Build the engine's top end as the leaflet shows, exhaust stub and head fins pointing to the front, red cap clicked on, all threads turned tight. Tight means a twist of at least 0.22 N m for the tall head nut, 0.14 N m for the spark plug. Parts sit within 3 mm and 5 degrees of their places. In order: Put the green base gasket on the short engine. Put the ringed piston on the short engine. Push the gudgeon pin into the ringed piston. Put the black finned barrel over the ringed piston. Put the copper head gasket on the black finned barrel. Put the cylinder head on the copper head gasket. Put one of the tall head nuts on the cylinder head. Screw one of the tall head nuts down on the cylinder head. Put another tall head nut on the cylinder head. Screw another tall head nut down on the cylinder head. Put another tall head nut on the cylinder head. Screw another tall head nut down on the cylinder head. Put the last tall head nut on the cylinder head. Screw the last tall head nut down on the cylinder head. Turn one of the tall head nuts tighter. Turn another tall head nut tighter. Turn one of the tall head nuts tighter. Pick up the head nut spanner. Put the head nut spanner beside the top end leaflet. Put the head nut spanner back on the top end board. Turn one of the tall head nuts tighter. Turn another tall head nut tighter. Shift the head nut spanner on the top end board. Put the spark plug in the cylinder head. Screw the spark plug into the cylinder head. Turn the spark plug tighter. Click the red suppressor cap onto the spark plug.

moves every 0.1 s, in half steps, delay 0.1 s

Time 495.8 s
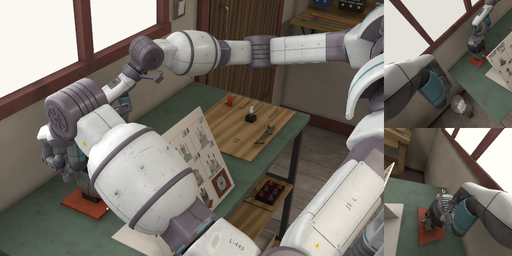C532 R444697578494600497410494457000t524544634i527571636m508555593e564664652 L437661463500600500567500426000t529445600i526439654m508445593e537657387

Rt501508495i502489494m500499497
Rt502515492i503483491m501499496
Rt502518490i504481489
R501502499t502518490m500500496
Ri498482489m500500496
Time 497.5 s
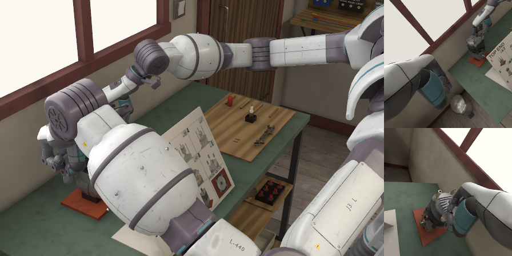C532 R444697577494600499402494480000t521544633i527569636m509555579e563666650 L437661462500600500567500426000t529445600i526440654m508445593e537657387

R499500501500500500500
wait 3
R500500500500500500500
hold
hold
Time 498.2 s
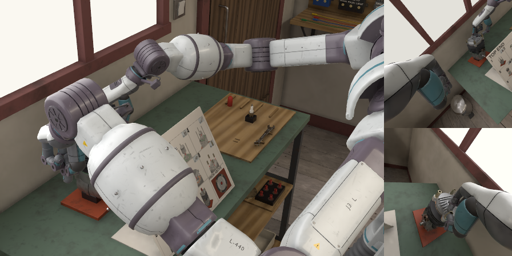C532 R444697577494600498402493480000t521544633i527569636m509555579e564666650 L437661463499600500567500426000t529445600i526439654m508445593e537657387

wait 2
Rt503510496i502490495
Rt500501500i500499500
Rt500499500i500501500
hold
Rt500499500i500501500
Rt501499500i500502500m500500501
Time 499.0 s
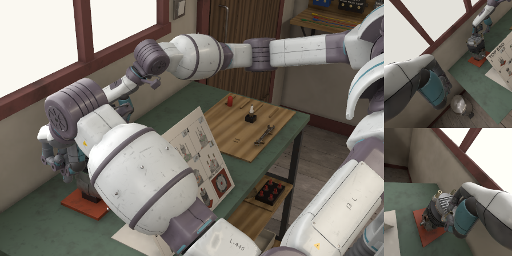C532 R444697577494600498402494480001t520542633i527570637m509555579e563666650 L437661463499600500567500426000t529445600i526439654m508445593e537657387

Rt501496500i499506499m500499504
Rt503494500i499508499m500500507
Rt503496500m500500507
Rt503499500m500500508
Rm500500507
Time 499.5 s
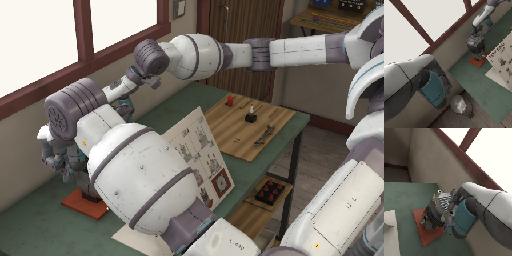C532 R444697577494600498402494480010t523536633i526578636m509555585e563666650 L437661463500600500567500426000t529445600i526440654m508445593e537657387

hold
Rt500501500m500500503
hold
hold
R500502503500498500500i500499499
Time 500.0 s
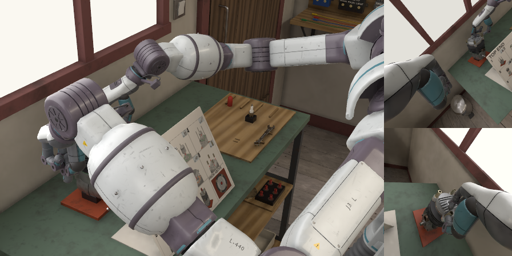C532 R444697577494600498402494480009t524537633i526579636m509554593e563666650 L437661463500600500567500426000t529445600i526440654m508445593e537657387

R500502506500496500500
R500502506501494499500
R499500504500494500500
R499500501500492500500
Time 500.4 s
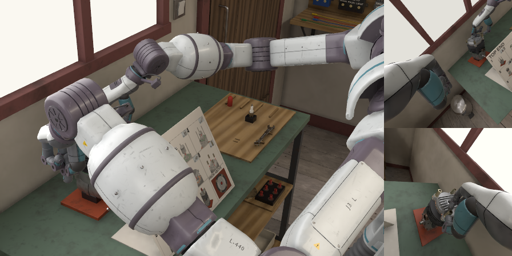C532 R444697578494600499403494477009t524538633i526579635m509554593e564666651 L437661463500600500567500426000t529445600i526440654m508445593e537657387

R500500500500492500500
R500500500501492501500
R500500500500494500500
R500500500500494500500
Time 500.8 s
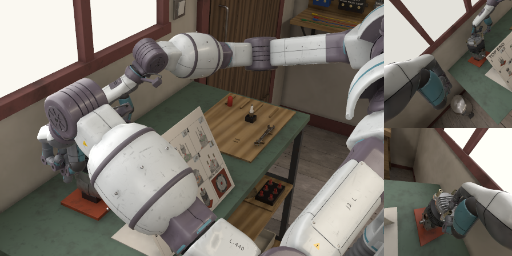C532 R444697578494600499404494473008t524538633i526579635m509554593e564666651 L437661463500600500567500426000t529445600i526440654m508445593e537657387

R499498501500492500500
R499500501500492500500
R500500500500492500500
R500500500500492500500
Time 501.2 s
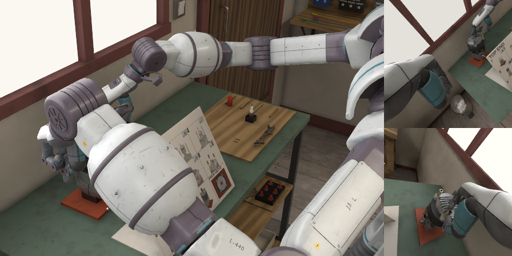C532 R443697578494600498406494467008t524538633i526579635m509554593e564665651 L437661463500600500567500426000t529445600i526440654m508445593e537657387

R499500501500492500500
R499500501500494500500
R500500500500494500500
hold
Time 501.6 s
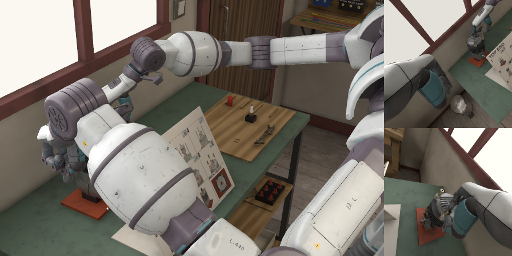C532 R443697578494600498408494462008t524538633i526579635m509554593e564665651 L437661463500600500567500426000t529445600i526439654m508445593e537657387

R500500500
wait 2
R501500499500498500500
R500498497499498499500
R500498497499498499500
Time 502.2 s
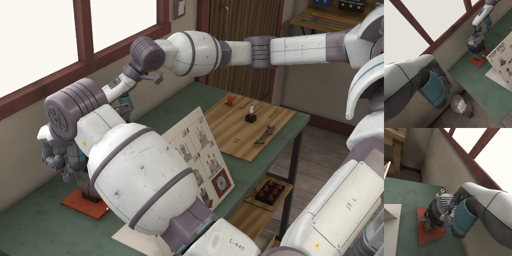C532 R443697578494600498408494460008t524538633i526579635m509554593e564665651 L437661463500600500567500426000t529445600i526439654m508445593e537657387

R500498497
R500500497500498500500
hold
hold
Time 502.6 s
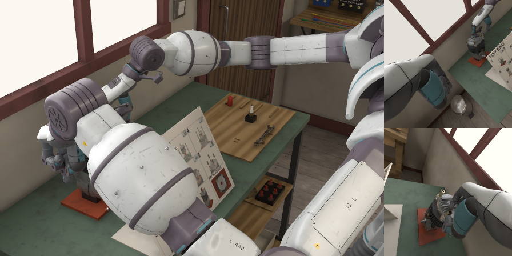C532 R443697578495600498409494459008t524538633i526579635m509554593e564665651 L437661463500600500567500426000t529445600i526439654m508445593e537657387

hold
Rt500503500i500497500
Rt500504500i500496500
Rt500504500i500496500
Rt500503500i501495500
Rt500498500i501495500
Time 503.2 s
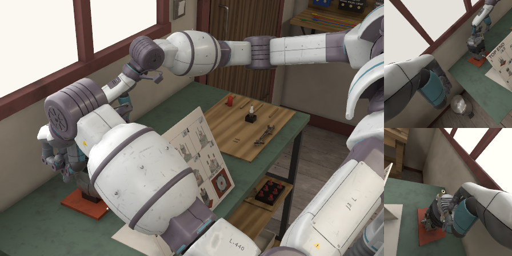C532 R443697578495600498409494459004t524541633i527575635m509554593e564665651 L437661463500600500567500426000t529445600i526439654m508445593e537657387

hold
R500500500t500500499i499500500
Rt501508497i501495497m500500498
Rt502515494i502489493m500499496
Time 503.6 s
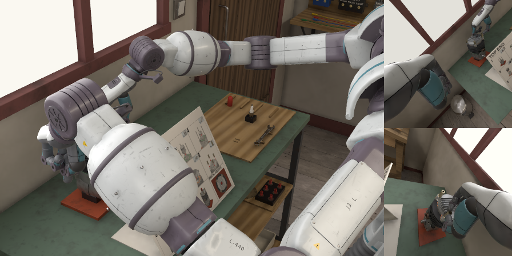C532 R443697578495600498409494459003t524540633i527572635m509554593e564665651 L437661463500600500567500426000t529445600i526439654m508445593e537657387

Rt502518491i503484490
R500498500t502516492i503485491m500500496
Rt502517492i502484491m500500496
Rt502518492m500500496
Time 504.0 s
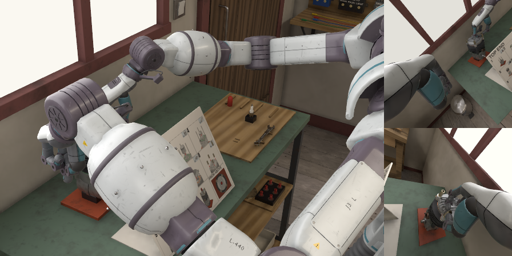C532 R444697578495600497409494459000t524543632i536567633m509554588e564665651 L437661463500600500567500426000t529445600i526439654m508445593e537657387

Rt505518491i497486492m500500496
Rt505518491m500500496
R491500513500506500500
R494500513500514500500m500500496
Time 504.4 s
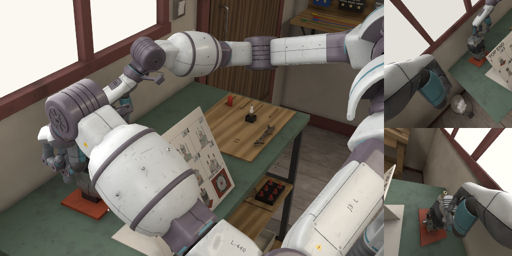C532 R444697576494600498409494459000t522543633i527568635m509554583e564665651 L438660462499600500567500426000t529445600i526439654m508445593e537657387

R494500513500522500500
R494500513500524500500
R496500513500524500500m500502498
R496500513500524500500
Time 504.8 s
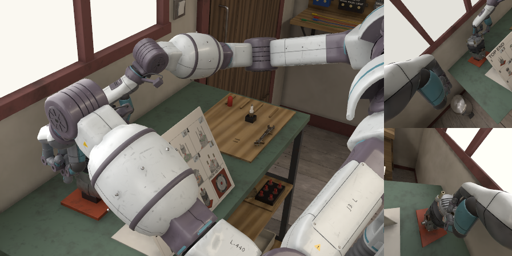C532 R444697576494600498404494472000t521543633i528567634m509554580e564666650 L437661462499600500567500426000t529445600i526439654m508445593e537657387

R496498513500518500500
R494498513500510500500t505520491i502490495
hold
hold
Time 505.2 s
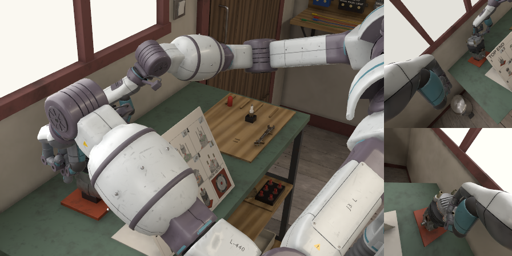C532 R445697576494600499402494482000t521545633i529561632m509556578e563667650 L437660462499600500567500426000t529445600i526439654m508445593e537657387

hold
R497502503t506522489i503487493
hold
hold
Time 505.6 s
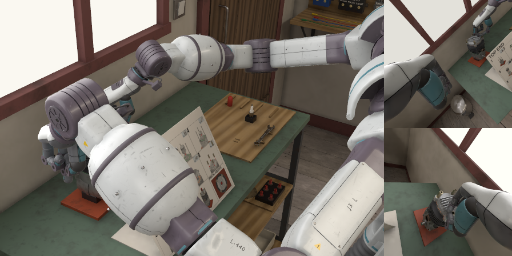C532 R445697576494600499402494483000t521546633i529561633m509556578e563667649 L437660462499600500567500426000t529445600i526439654m508445593e537657387

Rt506521489i503487490
hold
Rt507520490m500500501
Rt505511493i501496494m500499504
Rt504497498i499510499m500499507
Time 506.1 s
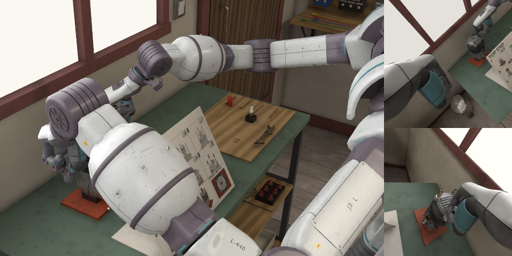C532 R446697576494600499402494483000t520548633i529560634m509556578e564667650 L438660463499600500567500426000t529445600i526439654m508445593e537657387

Rt502489500i498518501m500499512
Rt502488501i498519502
Rt501491502i498516503
Rt501496501i499506501m500500503
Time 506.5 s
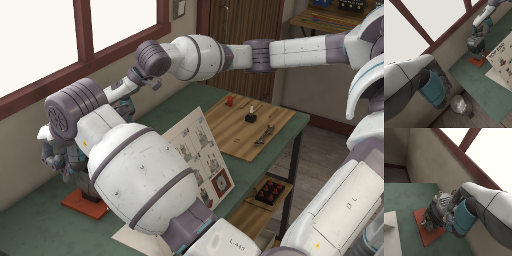C532 R445697576494600499402493483000t523543632i527572634m509554588e563667649 L437661463499600500567500426000t529445600i526439654m508445593e537657387

Ri500501500
Ri500498500
Rt500501500i500498500
hold
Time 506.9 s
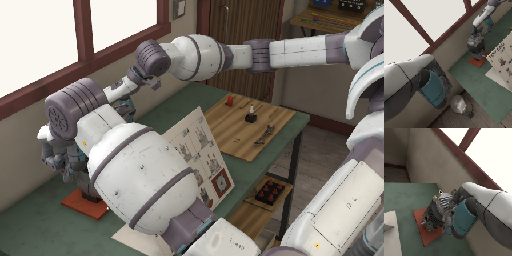C532 R445697576494600499402494483011t523536633i526581635m509554592e563667649 L437661463499600500567500426000t529445600i526439654m508445593e537657387

Ri500499500
Ri500499500
R499498501500498500500
R496498507500496500500
R494498513500494500500
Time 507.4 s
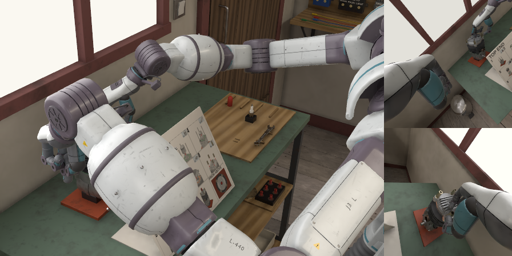C532 R444697576494600499402494482009t524537633i526579635m509554593e563667649 L437661463500600500567500426000t529445600i526439654m508445593e537657387

R495498512500492500500
R496498507500492500500
R497498506500492500500
R497500506500492500500
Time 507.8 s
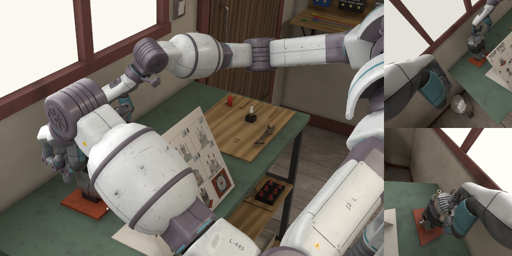C532 R443697578494600499403494477009t524538633i526579635m509554593e564666650 L437661463500600500567500426000t529445600i526439654m508445593e537657387

R497500506500492500500
R497500503500492500500
hold
hold
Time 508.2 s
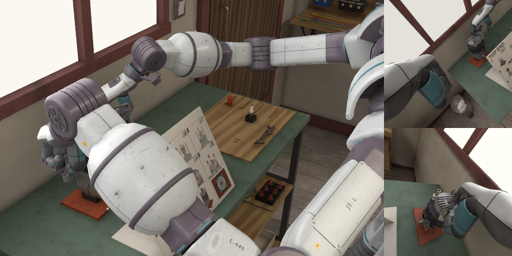C532 R443697579494600499404494471009t524538633i526579635m509554593e564666651 L437661463500600500567500426000t529445600i526439654m508445593e537657387

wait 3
R501500499
R501500496
R503500494
R503500494
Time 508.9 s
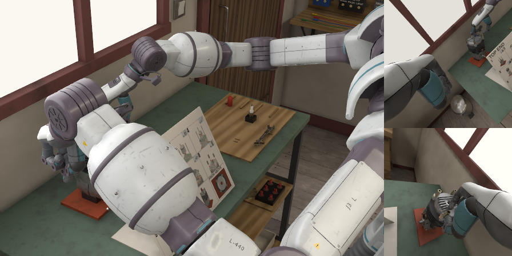C532 R443697579494600498404494471009t524538633i526579635m509554593e564666651 L437661463500600500567500426000t529445600i526439654m508445593e537657387

R501500496
hold
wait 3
Rt500502500i500496500
Rt501504500i501495500
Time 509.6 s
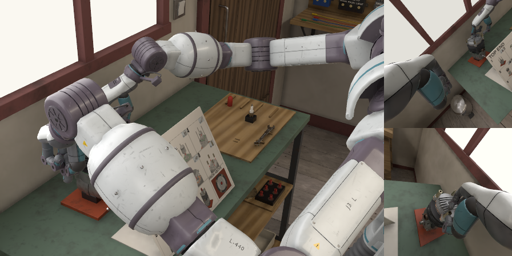C532 R443697578494600498404494471009t524538633i526579635m509554593e564666650 L437661463500600500567500426000t529445600i526439654m508445593e537657387

Ri501495500
Rt500504500i500495500
Rt500498500i500495500
Ri501495500
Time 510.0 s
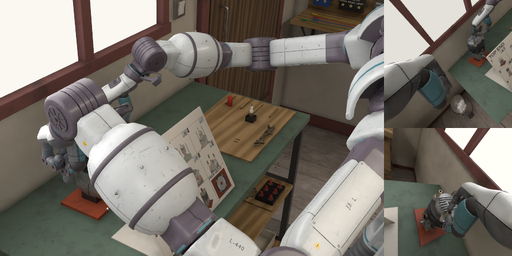C532 R443697578494600498404494471002t524541634i527573636m509554593e564666650 L437661463500600500567500426000t529445600i526439654m508445593e537657387

R500502500t500500499i500499499
Rt500504498i500498498m500500499
Rt501506498i501496497m500500496
Rt501507498i501495498
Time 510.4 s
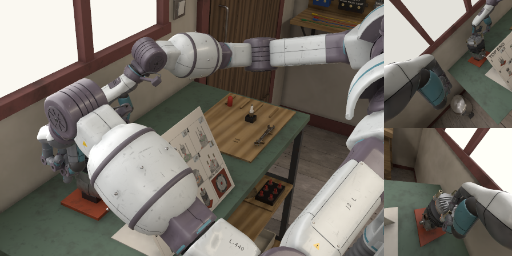C532 R443697578494600498404494471002t524541633i527571635m509554592e564666650 L437661463500600500567500426000t529445600i526439654m508445593e537657387

Ri501495498m500500496
Ri501494497m500500496
Rm500500496
Rm500500496
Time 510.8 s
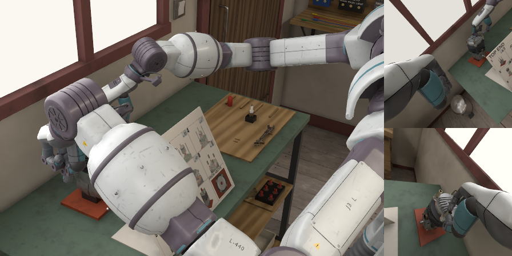C532 R443697578494600498404494471000t524542633i527571635m509555587e564666650 L437661463500600500567500426000t529445600i526439654m508445593e537657387

Rm500500496
Rt501510496i502490495m500500496
Rt502516492i503484491
Rt502518491i503483490m500501497
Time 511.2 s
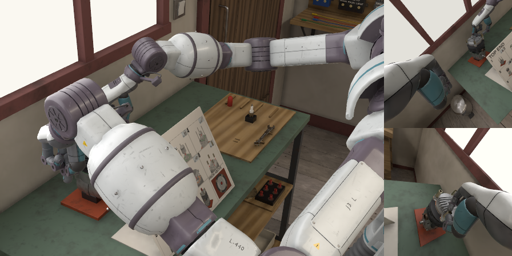C532 R443697578494600498404494471000t524542633i527570635m509555582e564666650 L437661463500600500567500426000t529445600i526439654m508445593e537657387

hold
Ri502483490
hold
Rm500500499
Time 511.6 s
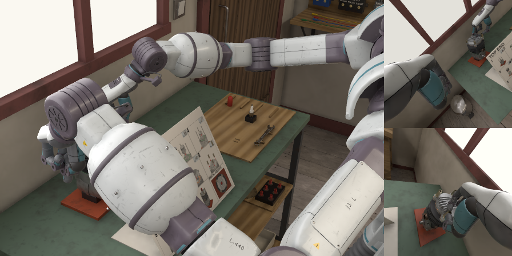C532 R443697578494600498404494471000t524543633i528570635m509556579e564666651 L437661463500600500567500426000t529445600i526439654m508445593e537657387

hold
R500500500499502499500
R500500500499510499500
R500500500500520500500
R500500500500524500500
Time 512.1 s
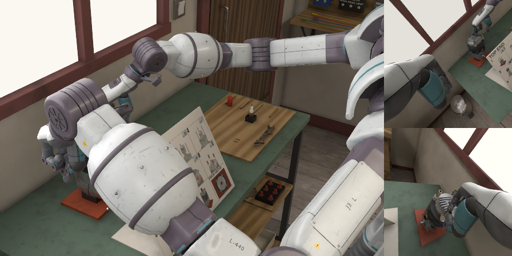C532 R443697578494600498404494472000t523543633i527570635m509556579e564667650 L437661463500600500567500426000t529445600i526439654m508445593e537657387

R500500500500522500500
R501500501501514499500
hold
hold
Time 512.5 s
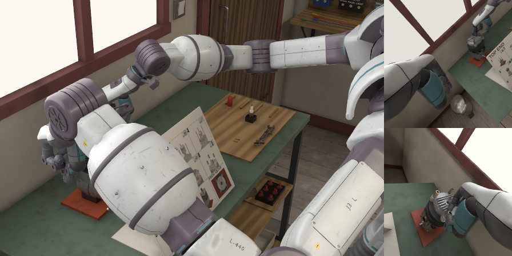C532 R444697578493600498401493487000t522543633i527571636m509556578e563668649 L437661463500600500567500426000t529445600i526439654m508445593e537657387

R500500500500502500500
hold
hold
R499500501500508500500
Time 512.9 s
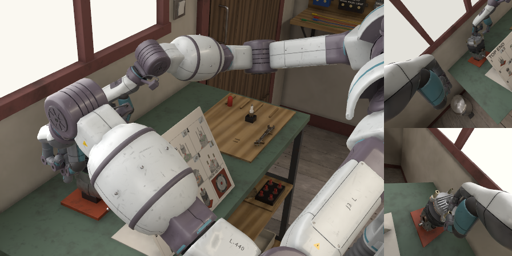C532 R444697578493600499401493488000t522543633i527571636m509556578e563668649 L437661463500600500567500426000t529445600i526439654m508445593e537657387

R500500503500514500500
R501500501500512500500t506518491i504482489
R500500500
R500500500501502499500
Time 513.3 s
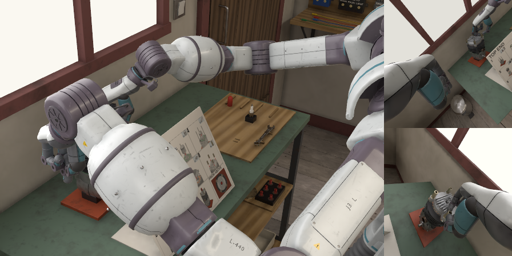C532 R444697578493600499400493494000t522543633i527571636m509556578e563668649 L437661462500600500567500426000t529445600i526439654m508445593e537657387

hold
hold
R500500500500508500500e497494500
R500500500500516500500
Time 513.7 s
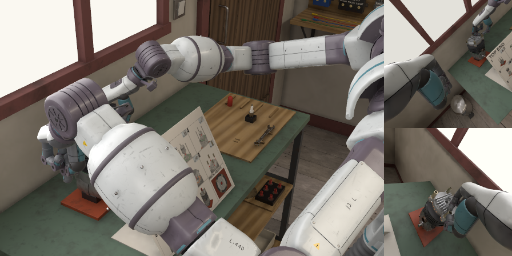C532 R444697578493600499400493495000t522543633i527571636m509556578e563668648 L437661463500600500567500426000t529445600i526439654m508445593e537657387

hold
R500500500
hold
hold
R500500500500510500500
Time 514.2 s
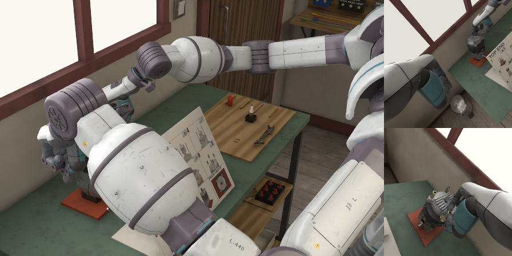C532 R444697578493600500400493501000t522542633i527570636m509556578e562668648 L437661463500600500567500426000t529445600i526439654m508445593e537657387

R500500500500516500500
R500500500500512500500
hold
hold
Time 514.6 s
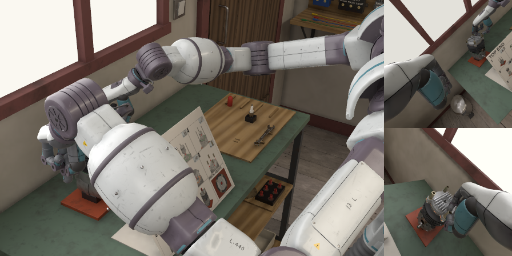C532 R444697578493600500401493508000t521542633i527570636m509556578e562668647 L437661463500600500567500426000t529445600i526439654m508445593e537657387

R500500500499510499500
R501500501499516499500
R500500500500514500500
hold
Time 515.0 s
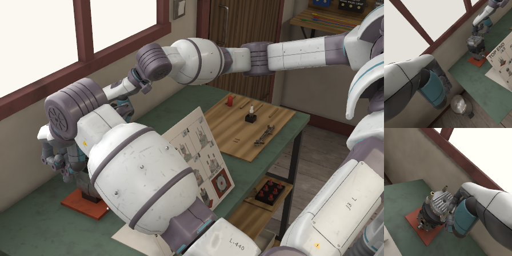C532 R444697578494600500401494514000t521542633i527571636m509556578e561669646 L437661463500600500567500426000t529445600i526439654m508445593e537657387

hold
R500500500500508500500
R501500501500514500500t508519491i504483490
R500500500500512500500
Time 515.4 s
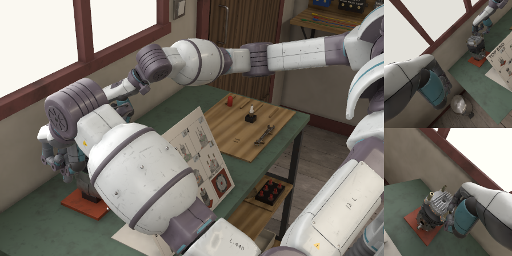C532 R444697578493600500402494516000t521542633i527570636m509556578e561669645 L437661463500600500567500426000t529445600i526439654m508445593e537657387

hold
hold
R500500500500510500500
R500500500500516500500
